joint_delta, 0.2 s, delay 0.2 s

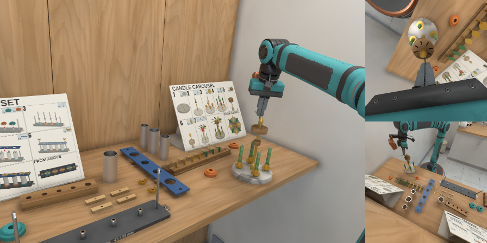R joints 32 -15 97 -3 89 20, 450 -255 244, 10 -13 -99, 79 61 0, 1. Camera 56 700 517, 59 -74 -32, -77 -64 8

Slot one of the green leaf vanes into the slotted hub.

R500497515498484501499
